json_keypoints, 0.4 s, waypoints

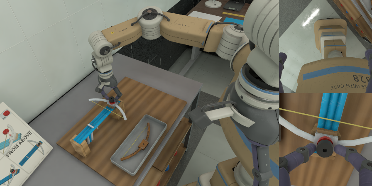R 443 -483 153, 0 0 -100, 77 -64 0, 29, tips 0 -24 145, 0 22 146. L 276 67 517, 0 0 -100, 0 -100 0, 126, tips 0 75 146, 0 -74 147. Base. Camera 456 199 848, -15 -69 -71, -96 27 -5
{"right": {"points": [442.9, -483.3, 272.7, 424.1, -467.5, 152.7, 461.5, -498.8, 152.6], "thumb": [0.0, -23.5, 145.5], "index": [0.0, 21.9, 145.9]}, "left": {"points": [276.2, 67.3, 636.6, 275.9, -5.6, 516.5, 275.9, 140.5, 516.7], "thumb": [0.0, 74.6, 146.0], "index": [0.0, -74.0, 146.6]}, "base": [0.0, 0.0, 0.000]}

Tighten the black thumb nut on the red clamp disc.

{"right": {"points": [417.6, -453.6, 311.6, 384.3, -436.2, 191.7, 450.7, -470.5, 191.6], "thumb": [0.0, -36.1, 146.5], "index": [0.0, 35.5, 147.0]}, "left": {"points": [276.3, 67.3, 636.6, 276.2, -5.7, 516.6, 276.2, 140.4, 516.6]}}
